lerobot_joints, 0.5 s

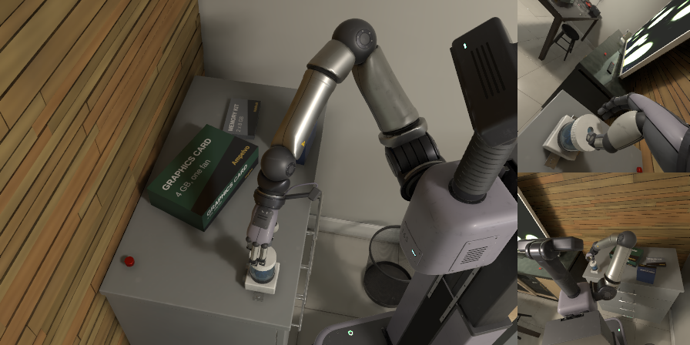R joints 158 36 22 125 145 21 158, 423 -68 133, -1 0 -100, 59 81 -1, 35, tips 13 18 104, 19 65 105, 5 66 104, -8 34 52. Torso joints 826. Base. Camera 569 466 1048, -15 -63 -76, -97 23 1
{"j1.pos": 158.2, "j2.pos": 35.9, "j3.pos": 21.9, "j4.pos": 125.2, "j5.pos": 145.3, "j6.pos": 21.3, "j7.pos": 157.9, "grip.pos": 43, "thumb_x.pos": 13.1, "thumb_y.pos": 18.2, "thumb_z.pos": 103.9, "index_x.pos": 19.4, "index_y.pos": 64.8, "index_z.pos": 104.8, "middle_x.pos": 5.1, "middle_y.pos": 65.9, "middle_z.pos": 104.4, "ring_x.pos": -8.3, "ring_y.pos": 34.4, "ring_z.pos": 52.0, "t1.pos": 826.4, "forward.pos": 0.0, "left.pos": 0.0, "turn_left.pos": 0.0}

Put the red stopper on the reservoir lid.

{"j1.pos": 125.8, "j2.pos": 42.6, "j3.pos": 55.3, "j4.pos": 96.5, "j5.pos": 152.5, "j6.pos": 75.5, "j7.pos": 91.7, "grip.pos": 40, "thumb_x.pos": 12.9, "thumb_y.pos": 16.4, "thumb_z.pos": 104.4, "index_x.pos": 19.5, "index_y.pos": 61.4, "index_z.pos": 104.9, "middle_x.pos": 5.2, "middle_y.pos": 62.2, "middle_z.pos": 105.0, "ring_x.pos": -8.3, "ring_y.pos": 34.1, "ring_z.pos": 55.1, "t1.pos": 827.5, "forward.pos": 0.0, "left.pos": 0.1, "turn_left.pos": 0.0}
